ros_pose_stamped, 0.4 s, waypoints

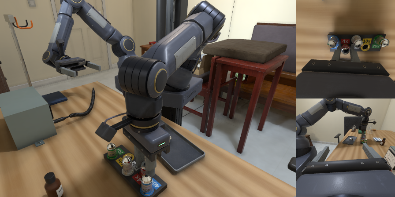R 445 -45 150, -4 100 -7, 100 4 7, 110. L 616 372 35, 0 0 -100, -30 -95 0, 29. Camera 861 565 370, -72 -53 -45, -59 81 -1
right_pose: {position: {x: 0.4448, y: -0.0446, z: 0.1498}, orientation: {x: -0.489, y: -0.544, z: -0.489, w: 0.475}}
right_gripper: {position: 0.1100}
left_pose: {position: {x: 0.6158, y: 0.3721, z: 0.0350}, orientation: {x: -0.988, y: 0.154, z: -0.001, w: 0.000}}
left_gripper: {position: 0.0289}

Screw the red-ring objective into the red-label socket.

right_pose: {position: {x: 0.4449, y: -0.0444, z: 0.1497}, orientation: {x: -0.488, y: -0.544, z: -0.489, w: 0.475}}
left_pose: {position: {x: 0.6162, y: 0.3727, z: 0.0350}, orientation: {x: -0.985, y: 0.172, z: -0.001, w: 0.000}}
left_gripper: {position: 0.0189}
